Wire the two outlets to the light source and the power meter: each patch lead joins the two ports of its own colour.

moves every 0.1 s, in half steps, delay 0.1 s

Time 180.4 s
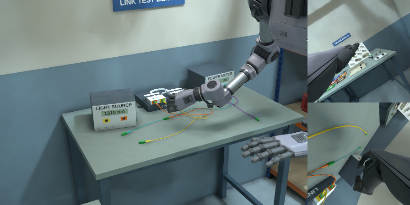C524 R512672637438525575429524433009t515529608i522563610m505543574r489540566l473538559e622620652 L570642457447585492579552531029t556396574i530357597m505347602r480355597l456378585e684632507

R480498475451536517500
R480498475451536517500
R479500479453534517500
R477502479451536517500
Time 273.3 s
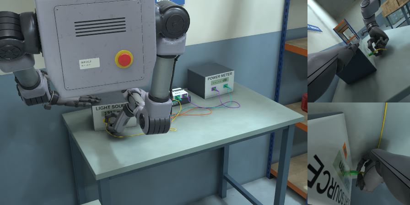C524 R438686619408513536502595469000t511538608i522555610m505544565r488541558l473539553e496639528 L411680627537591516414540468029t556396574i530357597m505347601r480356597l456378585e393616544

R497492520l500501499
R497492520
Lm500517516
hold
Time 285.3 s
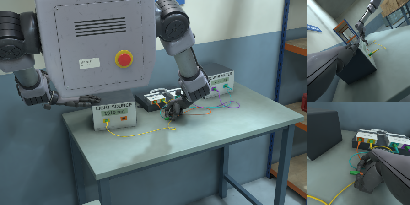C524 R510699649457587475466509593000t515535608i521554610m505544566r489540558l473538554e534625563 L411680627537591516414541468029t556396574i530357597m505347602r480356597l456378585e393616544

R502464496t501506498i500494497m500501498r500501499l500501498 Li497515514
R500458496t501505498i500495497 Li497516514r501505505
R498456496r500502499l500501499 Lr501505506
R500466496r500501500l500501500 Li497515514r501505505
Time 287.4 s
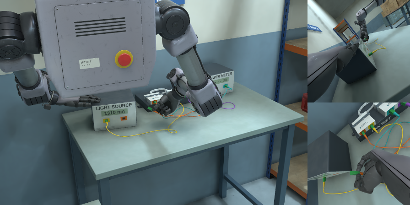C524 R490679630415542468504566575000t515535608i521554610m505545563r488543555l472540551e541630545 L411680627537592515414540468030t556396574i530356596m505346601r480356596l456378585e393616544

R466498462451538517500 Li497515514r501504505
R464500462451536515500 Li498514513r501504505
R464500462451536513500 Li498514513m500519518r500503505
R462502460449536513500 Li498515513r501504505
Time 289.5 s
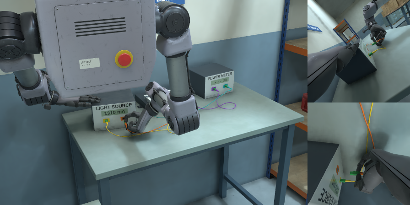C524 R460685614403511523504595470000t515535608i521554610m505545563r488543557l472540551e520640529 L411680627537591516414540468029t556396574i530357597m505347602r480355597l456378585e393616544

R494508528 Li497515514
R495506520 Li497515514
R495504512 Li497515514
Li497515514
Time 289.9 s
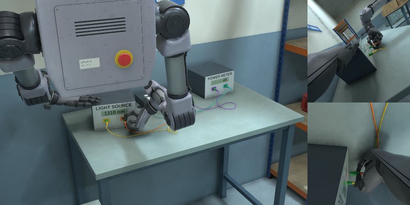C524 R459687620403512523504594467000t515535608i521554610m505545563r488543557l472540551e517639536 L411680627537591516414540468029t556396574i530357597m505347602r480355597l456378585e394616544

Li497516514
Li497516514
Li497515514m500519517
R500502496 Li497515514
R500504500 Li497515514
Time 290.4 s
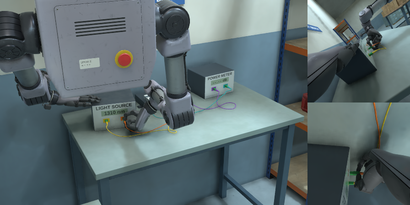C524 R458687621404512524504594467000t515535608i521554610m505545563r488543557l472540551e516639537 L411680627537591516414540468029t556396574i530357597m505347602r480355597l456378585e394616544

R498504506498502500500 Li497515514
R498502508 Li497516515
R498500506 Li497516515
Rt502506498i500494497 Li497516515
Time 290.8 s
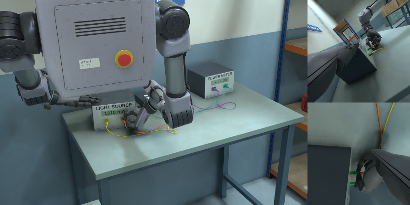C524 R458687623404512524503594467000t514535608i521554610m505545563r488543557l472540551e516638538 L411680627537591516414540468030t556396574i530357597m505346602r480355597l456378585e393616544

Rt502507497i499493496 Li497516514
R498502500i499492496r500500499 Li497516514
Rt503509497i500491495 Li497516514
Rt503510496i499490494 Li497516514
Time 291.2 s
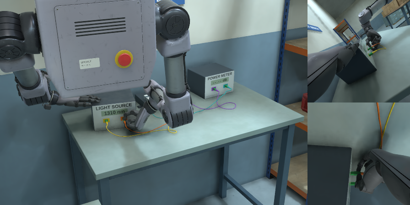C524 R458687623404512524503594467000t513535608i521554610m505545563r488543556l472540551e516638539 L411680627537591515414541468029t556396574i530357597m505347602r480355597l456378585e393616544

Li497516514
R500500496 Li497515514
R500500492 Li497515514
R501500490 Li497515514
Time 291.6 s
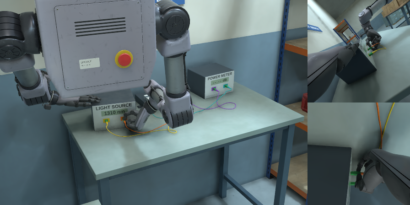C524 R458687623404512524503594467000t514536608i521554610m505545563r488543556l472540551e516638539 L411680627537591515414540468029t556396574i530357597m505346602r480355597l456378585e393616544

R501500490t503508497i500492496m500500499 Li497516515
Rt502505498i499494497 Li497516515m500520517
R500500496 Li497516515
Rm500500501r500500501 Li497516514
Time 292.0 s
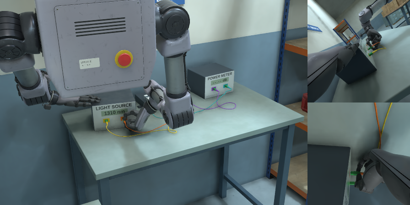C524 R458687622404512524503594467000t514536608i521554610m505545562r488543556l472540551e516639538 L411680627537591516414540468029t556396574i530357597m505347602r480355597l456378585e393616544

Li497516514
Li497516514
R502500496 Li497515514
R506500496 Li497515514
Li497515514
Li497515514
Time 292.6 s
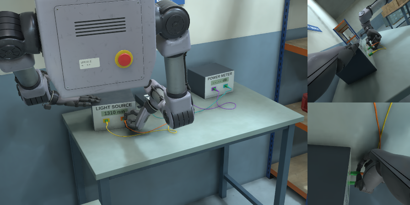C524 R459687622404512524503594467000t514536608i521554610m505545563r488543557l472540551e517638538 L411680627537591516414541468029t556396574i530357597m505347602r480356598l456378585e393616544

Li497515514
Li497515514
Li497515514
R498500498t502506497 Li497515514
R498500502r500500499 Li497515514m499519517
R498502504 Li497515514
R498502502m500500499 Li497515513
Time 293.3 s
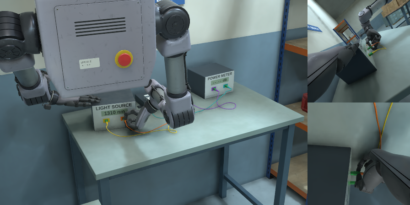C524 R459686623404512524503594467000t514536608i521554610m505545563r488543556l472540551e516638538 L411680627537591516414541468029t556396574i530357597m505347602r480356598l456378585e393616544

R498500502 Li497515514
R496500504t502507497i499492495 Li497516514
Rt502508497i499491495 Li497516514
Rt503510496i499490494 Li497516514
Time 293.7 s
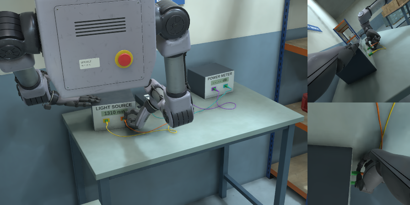C524 R458686624404512524503594467000t514536608i521554610m505545562r488543556l472540551e516638539 L411680627537591516414541468029t556396574i530357597m505346602r480355597l456378585e393616544

Rt503511495i499489493 Li497515513
Rt503512495i499488492 Li497515513
Rt504515493i499485490 Li497515514
R496500502t505518490i499482487 Li497516514
R496500506 Li497516514
R496498508 Li497515514
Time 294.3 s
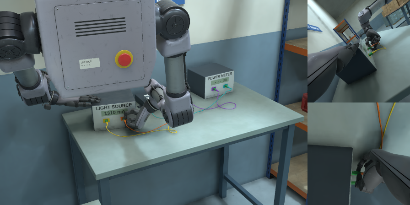C524 R458687624404512524503594467000t513536608i521554610m505545562r488543556l472540551e516638540 L411680627537591516414541468029t556396574i530357597m505346602r480355597l456378585e393616544

R496498508t505518490 Li497516514
R494498508 Li497515514
R494496508502500500500 Li497515514
Li497515514r501503504
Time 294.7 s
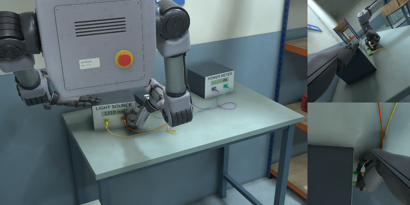C524 R458687625404512524504594466000t512537608i521554610m505545562r488543556l472540551e515638540 L411680627537591516414541468029t556396574i530357597m505346602r480355597l456378585e393616544

Li497515514
Li497516514
Li497516514r501503503
R496498506t507521488i498478483 Li497516514r501502503
R498500500500500500500t508525485i498475479 Li497515514
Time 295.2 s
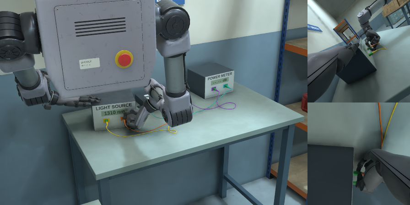C524 R458687625404512524504594467000t512537608i521554610m505545562r488543556l472540551e515638540 L411680627537591516414541468029t556396574i530357597m505346602r480355597l456378585e393616544

R500500494t506519490i499481486 Li497515514
R500500494t502506497i500494496 Li497515514r501506507
R500500494498500500500t500499500i500500499 Li497516515m499520518
Ri500501500 Li497516515r501506507
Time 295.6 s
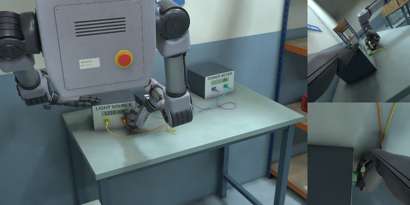C524 R458686625404512525504594467000t512537608i521554611m505545562r488543556l472540551e516638540 L411680627537591516414541468029t556396574i530357597m505346602r480355598l456378585e393616544

R500500496t500498500i500501500 Li497515514r501502502
R500500496t500498500i500501500 Li497515514r501506506
R498500494t500496499i500503499 Li497515513m499519516r501502501
R495502484t501495500i501507499m500499504r500499503l500499503 Li497515513
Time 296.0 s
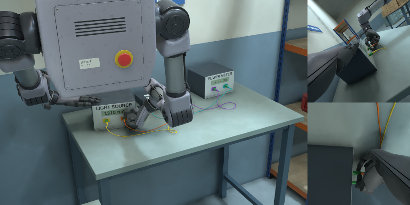C524 R458686624404512525504594466001t512535608i522556611m505545562r488543556l472540551e516638540 L411680627538591516414541469029t556396574i530357598m505347603r480356599l456378585e393616544

R491502477t502496500i501507498m500498507r500498506l500499504 Li497514513r500501500
R493502482t502499501i500503500m500498507r500497507l500499504 Li497514513r500501500
Rt503504501i500496500m500500508r500499508l500498506 Li497514513m499518515r500501499
R500504494t502506500r500500505 Li497514513m499518515
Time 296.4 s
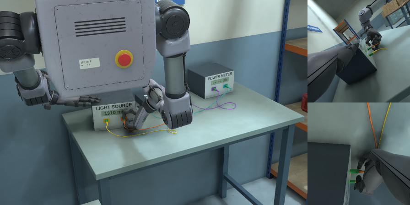C524 R457686622404513525504594466007t514530608i522563609m505543569r489540561l473539555e515639537 L411680627538591516414541469029t556396574i530357598m505347603r480356599l456378585e393616544

R500506494t501505500i500495500 Li497514513
Rt500503500i500500499 Li497514513m499518516r501503502
R500504494 Li497514513m499518516
Rt500502500i500501500 Li497514513m499518516r501502502
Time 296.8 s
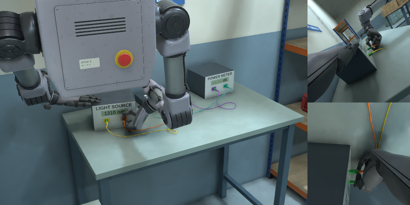C524 R457686622404513524504594466000t516536608i522559610m505543574r489540566l473537560e515639537 L411680627537591515414540468029t556396574i530357597m505347602r480356597l456378585e393616544

Rt500503500 Li497515513
Rt500503500 Li497515513
Rt500504500 Li497515513m499519517
Rt501504497i500494497 Li497515514m499519517
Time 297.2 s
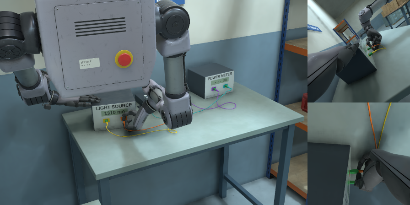C524 R457687622404513524504594466000t515539609i522560610m505543574r489540566l473537560e515639537 L411680627537591515414540468029t556396574i530357597m505346601r480356596l456378585e393616544

Rt502512493i499487493m500500497r500500497l500500498 Li497515514m499519517r501502503
Rt503514491i499485491 Li497515514m499519517
Rm500500497r500500497l500500497 Li497515514m499519517r501502504
R500502496t503513493m500500497r500500497 Li497515514r501504505
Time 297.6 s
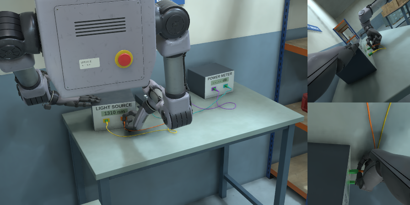C524 R457687622404513524504594466000t515541607i522557609m505543572r489540563l473537558e515639537 L411680627537592515414540468030t556396574i530356596m505346601r480355596l456378585e393616544

Rm500500497l500500498 Li497515514m499519518r501503504
R502498500m500500497r500500497l500500498 Li497515515
R504496502m500500497r500501497l500500498 Li497515515m499520518
R502494508 Li497516515m499520518
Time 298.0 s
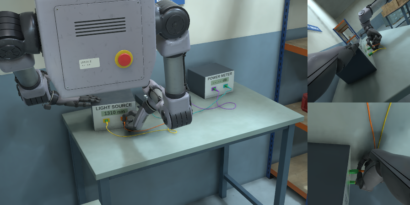C524 R457687622404513524504594466000t515542607i522557609m505544568r489540560l473537555e515639538 L411680627537592516414540468030t556396574i530356596m505346601r480355597l456378585e394616544

R499494514t504515491i499484490m500500497r500501498l500501498 Li497516514m499520517r501503504
R497494518t505517489i499482488m500500497r500501498l500501498 Li497516514m499520517r501503504
R497492522t505519488i498480486l500501498 Li497515514m499518516r501503504
R494490526t506520487i498478484m500501498r500501499 Li497515514m499519517r501502503
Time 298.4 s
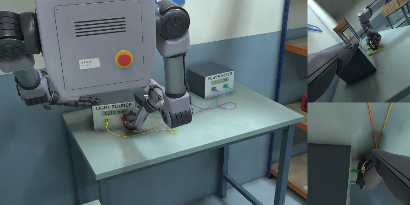C524 R457686623404513524504594465000t514543606i522557609m505544565r488542557l473538553e515638539 L411680627537591516414541468029t556396574i530357597m505346602r480355597l456378585e393616544

R494488530t507520486i498477483r500501499l500501499 Li497515514r501503504
Rm500501499 Li497516514m499520517r501505505
Rt510518489l500501499 Li497516514m499520517r501506507
R497490520 Li497516514m499520517r501505505
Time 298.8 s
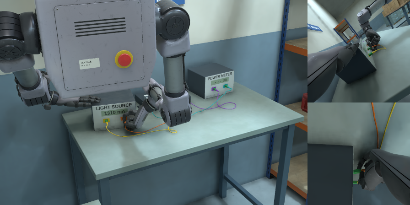C524 R457686624404513524504593464000t510546604i522558609m505545563r488543556l472539552e514638541 L411680627537591516415540467030t556396574i530357597m505346601r480355597l456378585e394616544

Li497515514m499520517r501504504
Li497515514m499520517r501507507
R495488520 Li497515514m499519517r501502502
R495486520 Li497515513m499519516r501502501
R495484520 Li497515513m499519516r501502501
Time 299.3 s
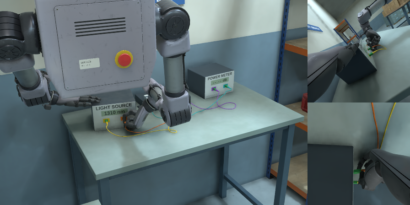C524 R457686624404513524504593464000t509546604i522558609m505545563r488543556l472540551e514638541 L411680627538591516415541468029t556396574i530357598m505347602r480356599l456378585e394616544

R495484522 Li497514513m499519516r501502500
Li497514513
R495488516t510518488i498475482l500501500 Li497514513m499519516r501505503
Li497515514m499519517r501502501
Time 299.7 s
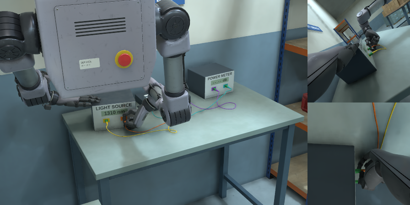C524 R457686625404513524504593464000t510546604i522558609m505545562r488543556l472540551e514638542 L411680627537591516415541467029t556396574i530357597m505347602r480355597l456378585e394616544

Li497515514m499519517r500500499
Li497515514m499519517r500499499
Li497515514m499520518r501503504
Li497516514m499520518
R495486516 Li497516515m499520518
R493484516 Li497516514m499520518r501501501
